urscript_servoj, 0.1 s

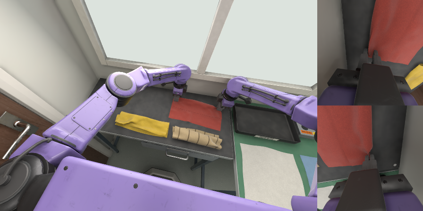R joints 91 37 59 75 -62 -71 -34, 578 -254 815, 2 0 -100, 100 -2 2, 3. L joints 84 -5 60 39 -47 -80 -26, 598 4 814, -1 0 -100, -100 1 1, 17. Torso joints 776. Base. Head 12 58. Camera 117 14 1477, 52 11 -85, 21 -98 0
servoj([1.5861, 0.6489, 1.0358, 1.3085, -1.0790, -1.2360, -0.5923]) # right
rq_move(248) # right
servoj([1.4582, -0.0942, 1.0534, 0.6836, -0.8273, -1.3951, -0.4516]) # left
rq_move(208) # left
set_torso([0.776])
set_base([0.000, 0.000, 0.0000])
set_head([0.2105, 1.0132])

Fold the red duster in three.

servoj([1.5818, 0.6464, 1.0354, 1.3030, -1.0774, -1.2359, -0.5961]) # right
rq_move(255) # right
servoj([1.4642, -0.0815, 1.0451, 0.7192, -0.8372, -1.3770, -0.4374]) # left
rq_move(214) # left
set_base([0.000, 0.000, -0.0001])
